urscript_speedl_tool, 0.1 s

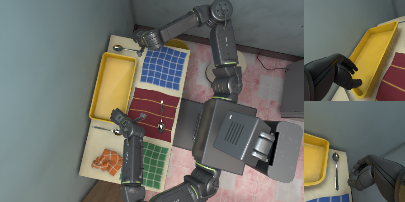R -70 855 370, -2 100 -3, -65 1 76, 17, tips 13 26 103, 18 55 104, 3 56 105, -10 58 102, -23 59 92. L -156 866 1, -6 100 4, 80 7 -60, 23, tips 13 -22 105, 18 -57 106, 3 -57 105, -10 -57 103, -23 -59 91. Base. Camera 995, 0 100 8, 100 0 0

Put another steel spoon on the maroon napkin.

speedl(in_tool([0.037, 0.040, 0.005, -0.02, 0.02, 0.52]), a=5) # right
rq_move(212) # right
set_thumb([0.000, 0.000, 0.000]) # right
set_index([0.000, 0.000, 0.000]) # right
set_middle([0.000, 0.000, 0.000]) # right
set_ring([0.000, 0.000, 0.000]) # right
set_little([0.000, 0.000, 0.000]) # right
speedl(in_tool([-0.075, -0.002, 0.000, 0.04, 0.11, 0.64]), a=5) # left
rq_move(184) # left
set_thumb([0.000, 0.000, 0.000]) # left
set_index([0.000, 0.000, 0.000]) # left
set_middle([0.000, 0.000, 0.000]) # left
set_ring([0.000, 0.000, 0.000]) # left
set_little([0.000, 0.000, 0.000]) # left
set_base([0.000, 0.000, 0.00])
